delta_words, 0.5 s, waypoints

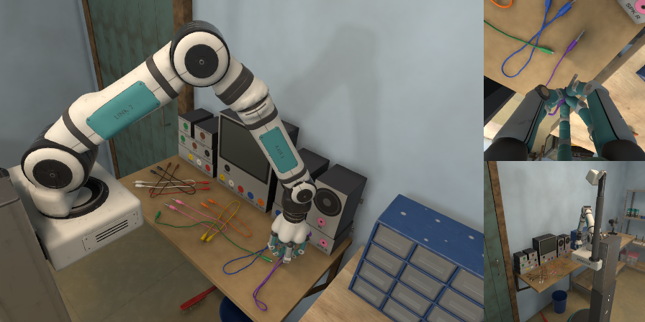R 178 730 625, 0 100 0, 48 0 -88, 7, tips 0 -9 145, 17 -5 145, 6 8 146, -9 14 146, -14 -7 146. Base. Camera 853, 4 55 83, 100 -7 0

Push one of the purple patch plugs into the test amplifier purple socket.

R right 48 down 71 away 23 tipaway 0 open 2t500518488i477507484m484478480r515476481l526511481 B500500500
